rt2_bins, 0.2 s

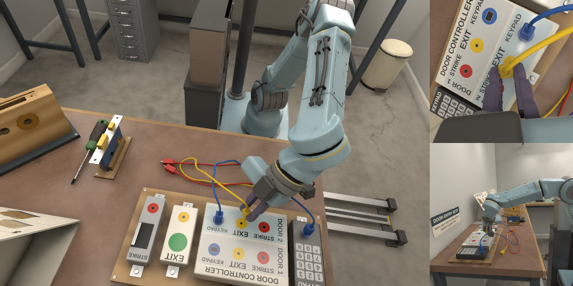R 0 -555 101, -42 -37 -83, -61 79 -4, 14. Base. Camera -69 -793 598, -4 63 -78, 99 14 6

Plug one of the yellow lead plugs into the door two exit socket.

0 128 128 121 124 144 135 255 128 128 128
